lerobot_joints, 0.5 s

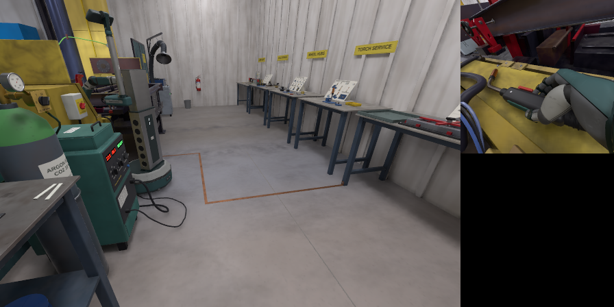R joints 0 81 62 -18 73, 836 37 779, 55 58 -61, 63 -76 -16, 35, tips 14 22 124, 21 73 126, 4 73 125. Torso joints 675. Base. Camera -1426 1717 1296, 21 -89 -41, -97 -22 0
{"j1.pos": -0.1, "j2.pos": 80.9, "j3.pos": 62.4, "j4.pos": -17.7, "j5.pos": 72.9, "grip.pos": 37, "thumb_x.pos": 13.6, "thumb_y.pos": 22.3, "thumb_z.pos": 124.1, "index_x.pos": 21.0, "index_y.pos": 72.8, "index_z.pos": 125.5, "middle_x.pos": 4.1, "middle_y.pos": 72.9, "middle_z.pos": 125.3, "t1.pos": 675.1, "forward.pos": 0.0, "left.pos": 0.0, "turn_left.pos": 0.0}

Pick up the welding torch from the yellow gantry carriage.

{"j1.pos": -0.6, "j2.pos": 75.6, "j3.pos": 66.8, "j4.pos": -12.2, "j5.pos": 84.1, "grip.pos": 21, "thumb_x.pos": 18.5, "thumb_y.pos": 52.1, "thumb_z.pos": 115.2, "index_x.pos": 20.6, "index_y.pos": 52.0, "index_z.pos": 119.6, "middle_x.pos": 4.2, "middle_y.pos": 63.7, "middle_z.pos": 123.2, "t1.pos": 675.4, "forward.pos": 0.0, "left.pos": 0.0, "turn_left.pos": 0.0}
